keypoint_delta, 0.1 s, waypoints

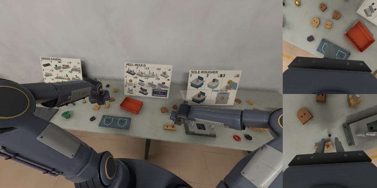R 249 640 371, 13 94 31, 93 0 -37, 32. L -255 530 444, -10 94 33, 96 0 28, 0. Base. Camera 710, 0 71 71, 100 0 0

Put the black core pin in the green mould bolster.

R505530510499500501499500501 L499499499505500502497500500 B500500500
